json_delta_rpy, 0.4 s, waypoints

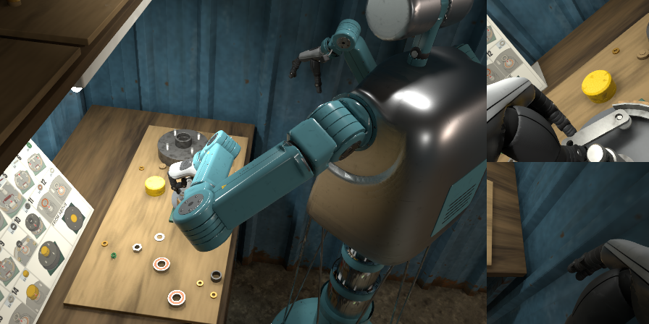R 454 -171 253, 0 0 -100, 100 0 0, 96, tips 15 -12 123, 21 106 124, 4 106 125. L 405 338 90, 7 -7 -99, -73 -68 0, 5, tips 15 -33 124, 15 -62 125, 7 -45 63. Base. Camera -364 869 962, 56 -54 -63, -65 -76 7

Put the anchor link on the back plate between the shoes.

{"right": {"position": {"x": -0.1, "y": 0.0, "z": 0.0}}, "left": {"position": {"x": 0.1, "y": 0.0, "z": -2.3}, "rotation": {"roll": -1.4, "pitch": -1.5, "yaw": 1.2}, "grip": 0.00, "thumb": {"thumb_x": 1.0, "thumb_y": -8.0, "thumb_z": -2.3}, "index": {"index_x": 1.0, "index_y": 8.1, "index_z": -2.2}, "middle": {"middle_x": 0.0, "middle_y": 0.0, "middle_z": 0.6}}}
